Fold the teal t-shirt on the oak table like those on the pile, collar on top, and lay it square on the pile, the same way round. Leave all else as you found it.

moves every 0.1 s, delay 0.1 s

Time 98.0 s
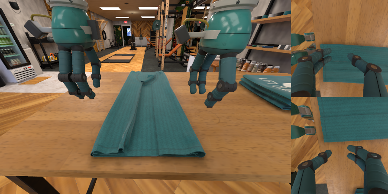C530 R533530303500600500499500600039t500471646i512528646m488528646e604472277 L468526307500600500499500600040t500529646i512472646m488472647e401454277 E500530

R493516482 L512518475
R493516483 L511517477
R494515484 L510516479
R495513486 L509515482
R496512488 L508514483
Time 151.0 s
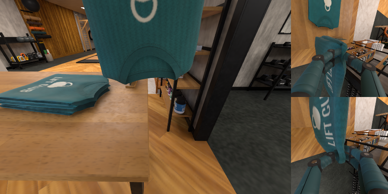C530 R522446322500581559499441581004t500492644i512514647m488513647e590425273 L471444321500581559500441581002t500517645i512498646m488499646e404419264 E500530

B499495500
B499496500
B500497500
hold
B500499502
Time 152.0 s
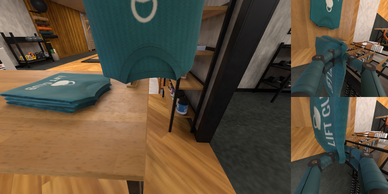C530 R522446322500581559499441581004t500492644i512514647m488513647e590425272 L471444321500581559500441581002t500517645i512498646m488499646e404419265 E500530

B501482536
B501479541
B501476546
B501474551
B501472556
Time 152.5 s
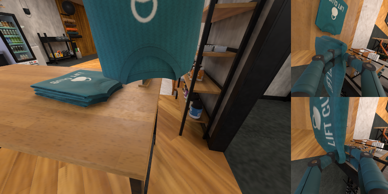C530 R522446322500581559500441581004t500492644i512514647m488513647e590425271 L471444321500581559500441581002t500517645i512498646m488499646e404419266 E500530

B502470560
B502468564
B502466567
B502464570
B502463573
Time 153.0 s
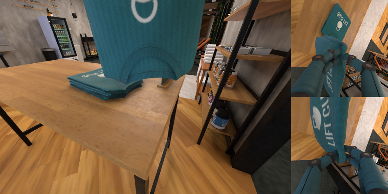C530 R522446322500581559500441581004t500492644i512514647m488513647e590425270 L471444321500581559500441581001t500517645i512498646m488498646e404419266 E500530

B503463574
B503462575
B503461576
B503462576
B503462576
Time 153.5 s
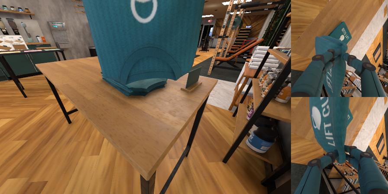C530 R522446322500581559500441581004t500492644i512514647m488513647e590425270 L471444321500581559500441581001t500516645i512498646m488498646e404419267 E500530

B502462576
B502462575
B503462574
B503463572
B502465569
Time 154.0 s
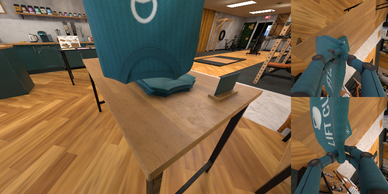C530 R522446322500581559500441581004t500492644i512514647m488513647e590425270 L471443321500581559500441581001t500516645i512498646m488498646e404419266 E500530

B502467567
B502468564
B502470559
B501472555
B501474551
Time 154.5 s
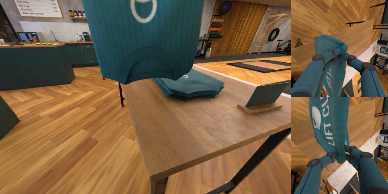C530 R522446322500581559500441581003t500492644i512514647m488513647e590425271 L471444321500581559500441581001t500516645i512498646m488498646e404419266 E500530

B501477546
B501480541
B501482536
B500485530
B500488524
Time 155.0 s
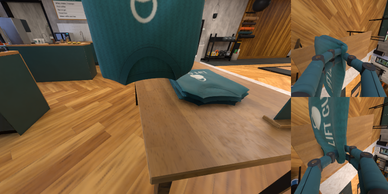C530 R522446322500581559500441581003t500492644i512514647m488513647e590425271 L471444321500581559500441581001t500516645i512498646m488498646e404419265 E500530

B500491518
B500494512
B500497506
B500498502
B501496500
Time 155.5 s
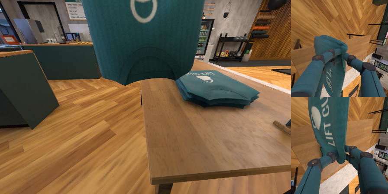C530 R522446322500581559500441581003t500492644i512514647m488513647e590425272 L471444321500581559500441581001t500516645i512498646m488498646e404419264 E500530

B503491499
B504487500
B505483500
B506479500
B507475500
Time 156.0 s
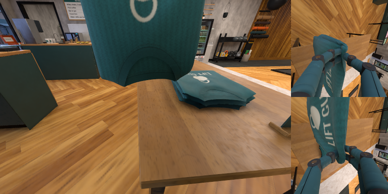C530 R522446322500581559500441581003t500492644i512514647m488513647e589425272 L471444321500581559500441581001t500516645i512498646m488498646e403419263 E500530

B507472500
B508470500
B509468500
B510466500
B510464500
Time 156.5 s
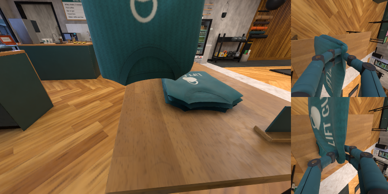C530 R522446322500581559500441581003t500492644i512514647m488513647e588425272 L471444321500581559500441581001t500516645i512498646m488498646e402419263 E500530

B510463500
B510463500
B510463500
B511463500
B510464500
